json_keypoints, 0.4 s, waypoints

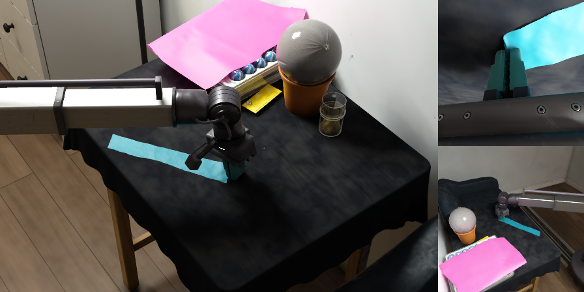R 719 -483 15, 8 -12 -99, -23 97 -13, 4. Camera 56 -1354 1199, 41 57 -71, 81 -59 -1
{"arm": {"points": [709.9, -469.3, 133.6, 722.0, -494.5, 16.3, 716.7, -471.8, 13.2]}}

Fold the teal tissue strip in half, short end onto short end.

{"arm": {"points": [681.5, -439.4, 137.7, 717.4, -487.5, 33.3, 713.6, -469.4, 25.6]}}
